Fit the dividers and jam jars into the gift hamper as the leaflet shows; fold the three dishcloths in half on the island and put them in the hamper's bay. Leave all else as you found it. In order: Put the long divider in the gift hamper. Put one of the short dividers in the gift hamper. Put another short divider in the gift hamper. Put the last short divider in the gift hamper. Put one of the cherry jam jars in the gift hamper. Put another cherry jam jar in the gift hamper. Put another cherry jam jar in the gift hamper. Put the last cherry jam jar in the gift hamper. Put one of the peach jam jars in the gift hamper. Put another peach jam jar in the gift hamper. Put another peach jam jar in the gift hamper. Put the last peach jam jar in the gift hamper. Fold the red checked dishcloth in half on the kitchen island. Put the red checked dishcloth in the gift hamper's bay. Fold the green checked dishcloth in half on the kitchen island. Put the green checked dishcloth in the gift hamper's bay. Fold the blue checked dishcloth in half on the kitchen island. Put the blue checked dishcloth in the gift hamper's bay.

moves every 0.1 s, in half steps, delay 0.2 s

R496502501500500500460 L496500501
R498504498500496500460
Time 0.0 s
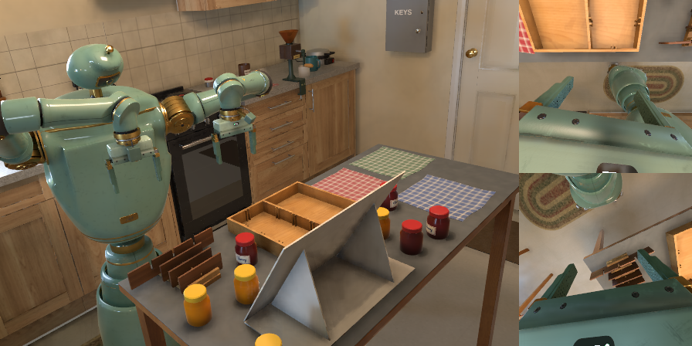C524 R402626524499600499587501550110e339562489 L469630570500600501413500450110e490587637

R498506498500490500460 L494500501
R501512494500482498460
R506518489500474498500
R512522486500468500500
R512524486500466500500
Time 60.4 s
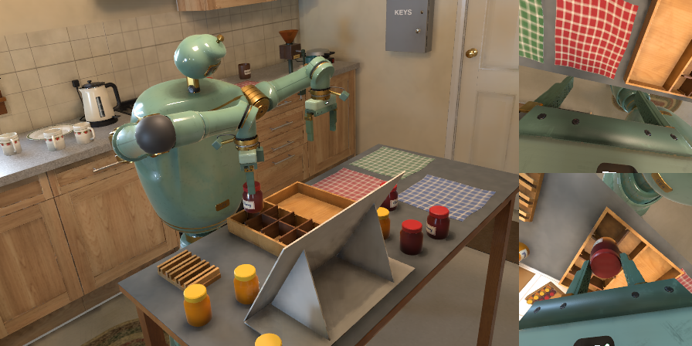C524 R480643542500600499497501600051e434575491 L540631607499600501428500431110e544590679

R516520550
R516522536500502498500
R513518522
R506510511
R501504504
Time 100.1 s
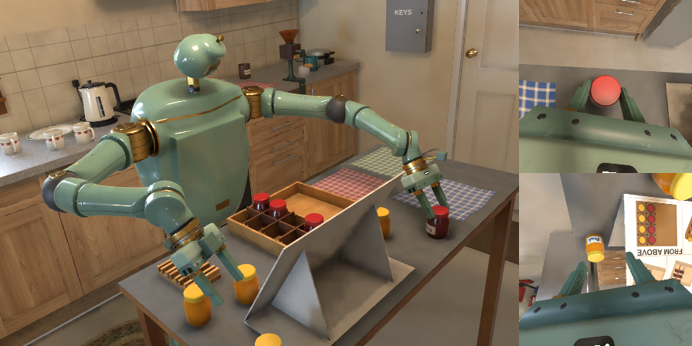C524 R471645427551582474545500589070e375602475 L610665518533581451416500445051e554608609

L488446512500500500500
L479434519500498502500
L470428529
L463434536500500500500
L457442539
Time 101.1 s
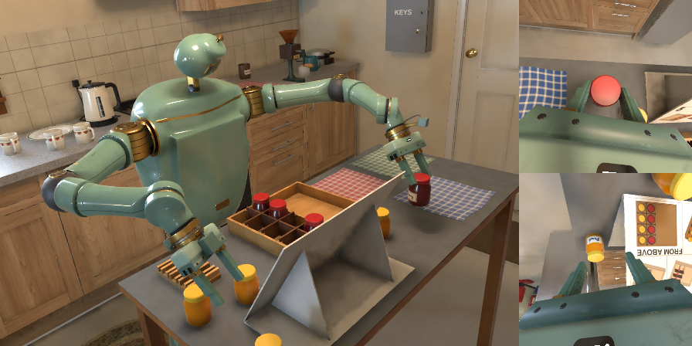C524 R471645427551582474545500589070e375602475 L595642529531581451415500447051e558592630

L421488528500512500500e500498524
L421488528500512500500e499496520
L422488530500512500500e499498518
L422488530500512502500e498498516
L421490528500512502500e498494512
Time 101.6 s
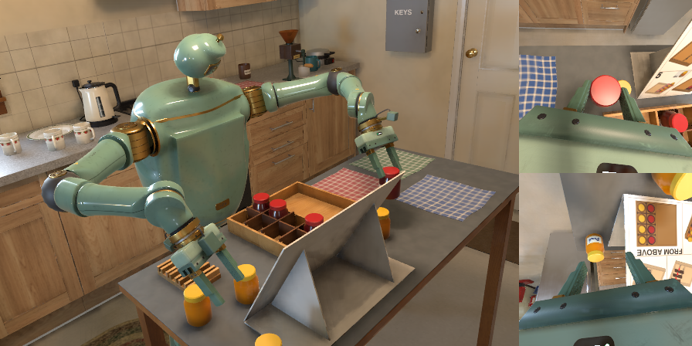C524 R471645427551582475545500589070e375602475 L576639536527581448410501456051e557590641

L420490522500510500500
L419492512500510500500
L417496500500510500500
L416498492500508500500
L416498490500508500500
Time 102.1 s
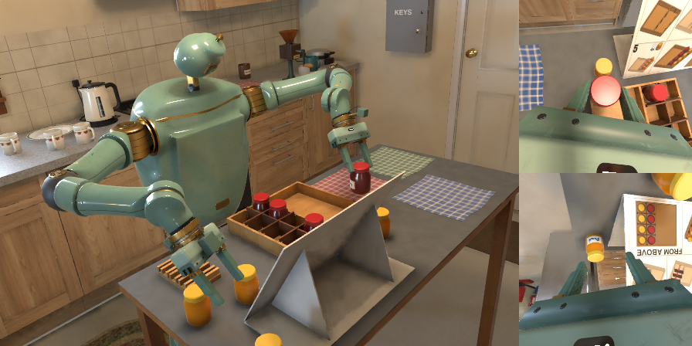C524 R471645427551582474545500589070e375602475 L556636542521581445407500464051e557588644

L416496490500508500500
L418496492500508500500
L418496490500508500500
L418498490500508500500
L417500488500508500500
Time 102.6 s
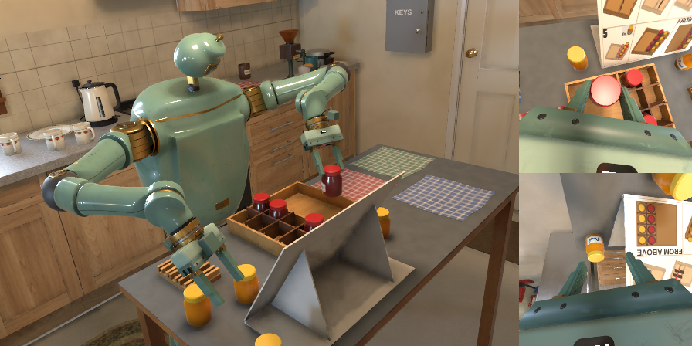C524 R471645427551582474545500589070e375602475 L535636539517581444404500471051e556584634

L421500484500506500500
L429506472500504500500e487488425
L438516463e486498421
L454532466498502500500e490514433
L470542478
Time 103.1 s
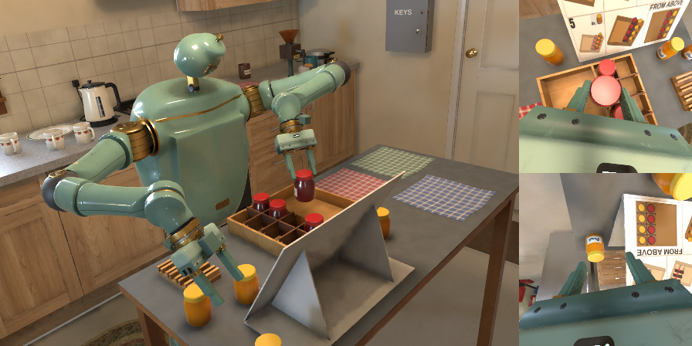C524 R471645427551582474545500589070e375602475 L515637534515581444403501476051e553579617

L485544492
L494534499
L498520502
L499506504
hold
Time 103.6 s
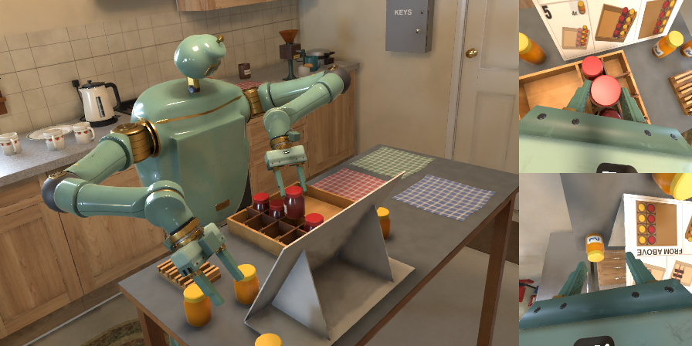C524 R471644427551582474545500589070e375602475 L510646529514581443403500476051e552584610

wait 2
L496500503
L497502505
L497506505
L497510505
L497510505
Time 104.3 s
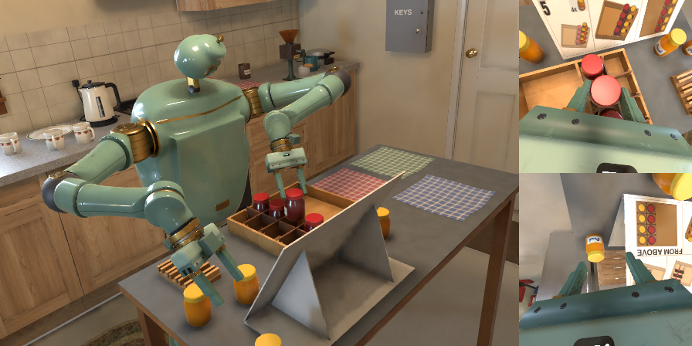C524 R471645427551582474545500589070e375602475 L510647529514581443403500476051e552585610

L497510505500500500500
L498510502
L498510502
L496510503
L496510503
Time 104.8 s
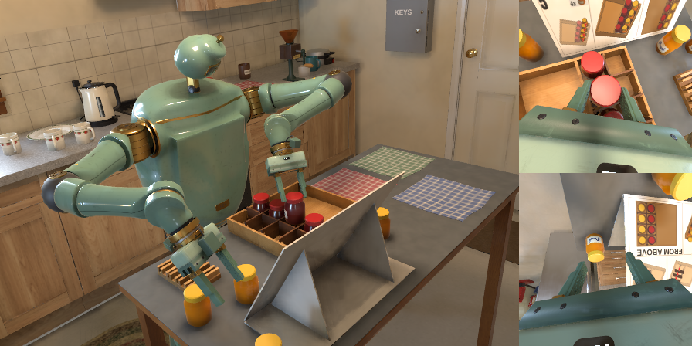C524 R471645427551582474545500589070e375602475 L510651529514581443403500476051e553587609

L496512503
L496510503
L498510502
L499510504
L497510505
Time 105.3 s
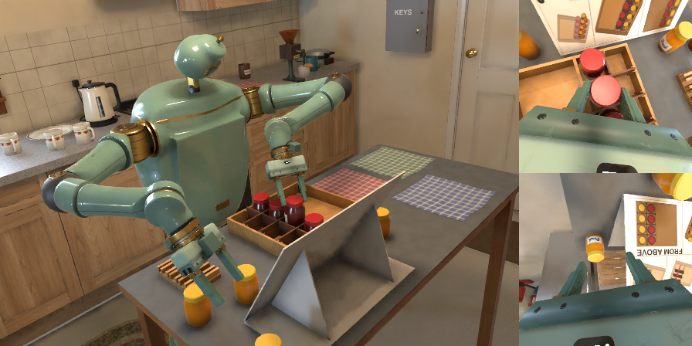C524 R471645427551582474545500589070e375602475 L510653529514581443403500476051e553589608

L496510503
L496510503
L496510503
L496510503
L498510502
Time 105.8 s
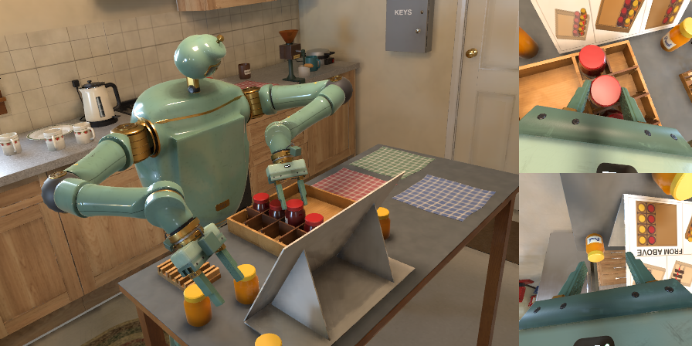C524 R471645427551582474545500589070e375602475 L510657529514581443403500476051e553592608

L498510502
L499510504
L497512505
L496512503
L496510503
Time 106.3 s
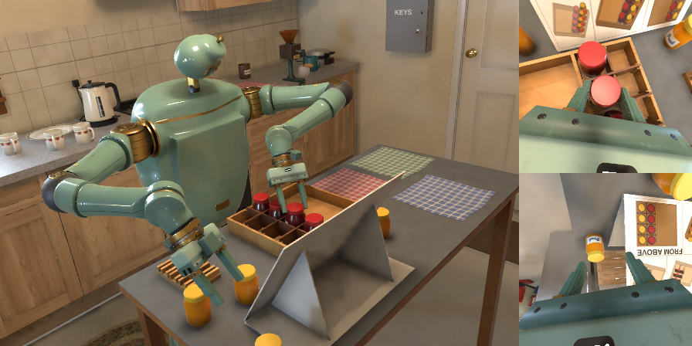C524 R471645427551582474545500589070e375602475 L510659530514581443403500476051e553594608

L496508503
L496508503
L498506502
hold
L498498502
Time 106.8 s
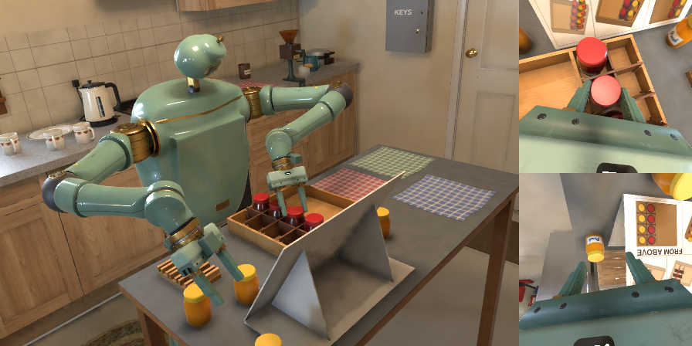C524 R470644427551582474545500589070e375602475 L510661529514581443403500476051e553596607

hold
hold
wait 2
L496500503
L496502503500500500515
hold
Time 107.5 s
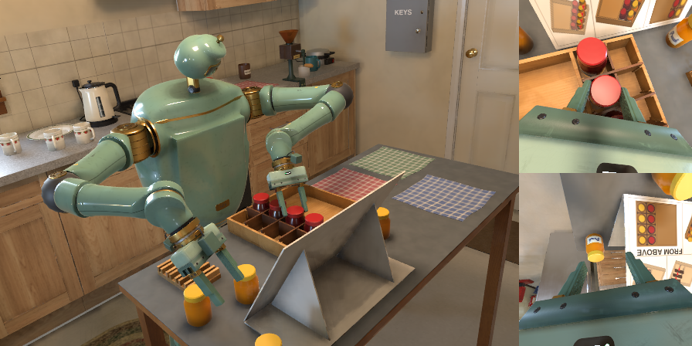C524 R471645427551582474545500589070e375602475 L510661529514581443403500476051e553596607

hold
hold
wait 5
R498500502 L498486502
R500502500500498498500 L498468502
R503504495 L505450503502502500500
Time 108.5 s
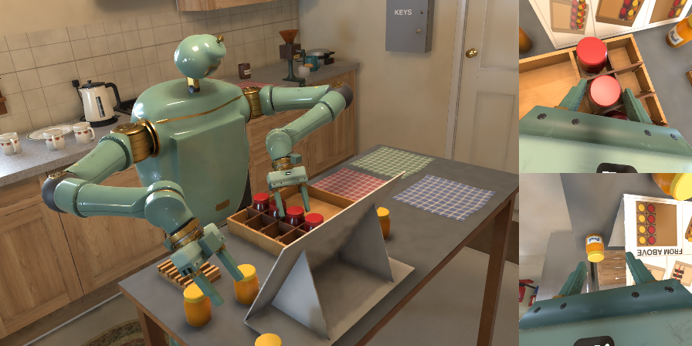C524 R471645427551582474545500589070e375602475 L510661529514581443403500476066e553595607

R505506491498496498500 L517442504506502501500
R508508489497494496500 L539450504512506502500
R510510484497494494500 L559462505519508503500
R511510482497494494500 L569470504521510505500
R511510482497494494500 L571476503521510505500
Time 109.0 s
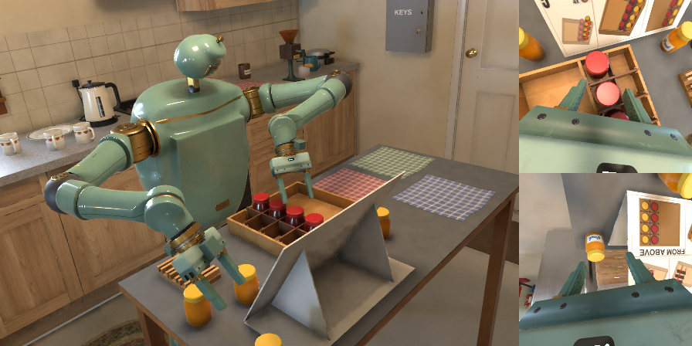C524 R472646424554581476541500591070e377604475 L516649530511585448402501480066e554585615

R511512482499494494500 L573490501523510503500
R511512482499492494500 L574504497525510502500
R511512482497492494500 L576512495525510502500
R511512482497492494500 L578514494524510500500
R511510482497494494500 L578514494524510500500
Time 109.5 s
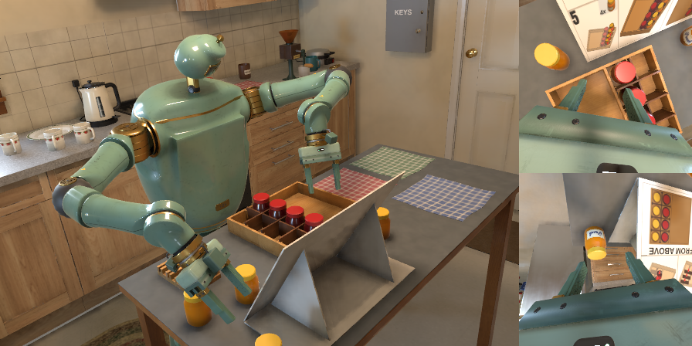C524 R476650418560577479535499594070e382607474 L538647529503595468401500490066e554585617

R509510482497494494500 L576516495526510500500
R511512482497494494500 L576514495526510500500
R511512482497492494500 L576516495524508500500
R510510484497492494500 L570520493522508499500
R508508487497494494500 L560530495518506499500
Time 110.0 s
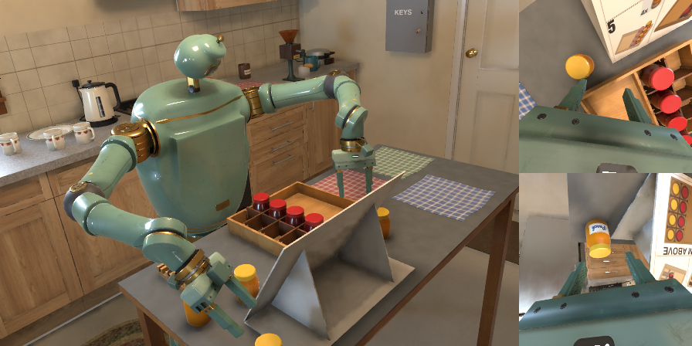C524 R479652413564574481529500596070e389611474 L557650526500599489400500498066e551588605

R507508491499496494500 L540548494512504498500
R505508495499496496500 L519564495
R502504498 L506558499
R500502500 L500542502
R498498502498500498500 L496522503
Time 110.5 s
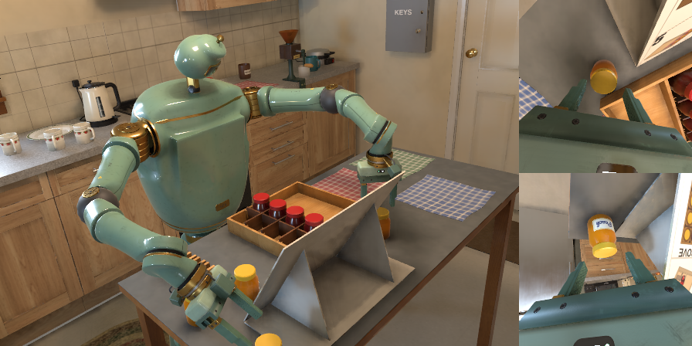C524 R482655408568571484523499597070e394613474 L569662524499600501400499503066e547597595

R497498505
R497500507500500500500
hold
hold
hold
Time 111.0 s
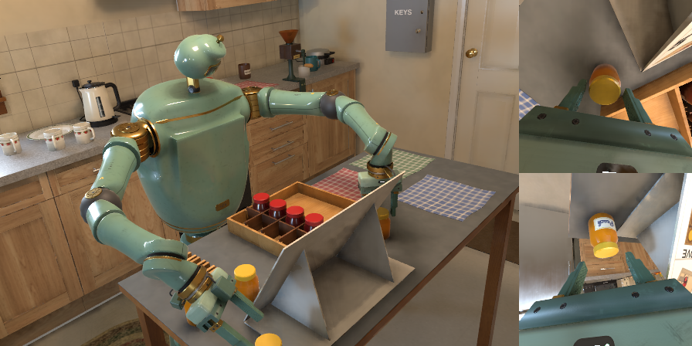C524 R482655408569571484523500597070e395613474 L569666524500600500400500502066e547599595

hold
R499502506
R503508506
R509518505
R515524504
R517526504
R515524506
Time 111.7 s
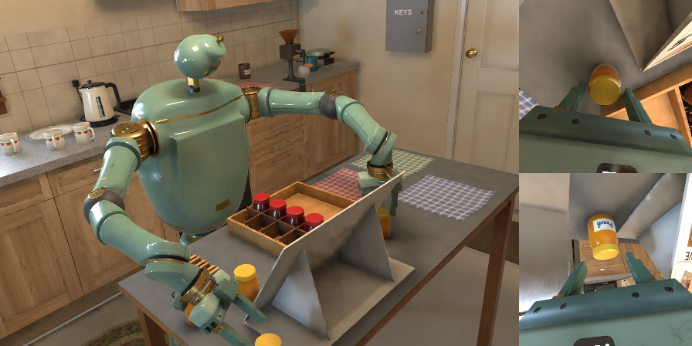C524 R485658408569571484523500597070e398615474 L569666524500600500400500502066e547599595

R509518507
R505512507
hold
R497500509
hold
